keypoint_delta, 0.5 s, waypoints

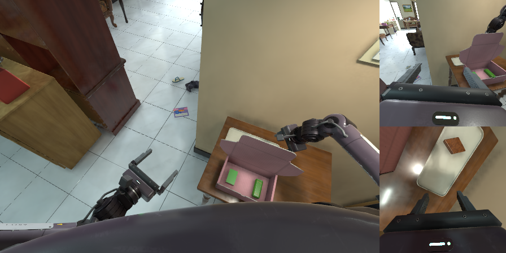R 428 726 371, -5 97 25, -21 -26 94, 70. L -99 574 217, 57 25 78, 79 10 -61, 110. Base. Camera 1622, 0 84 54, 100 0 0

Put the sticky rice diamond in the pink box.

R356529577550486469474531414 L499500501500500500500500500 B500500500
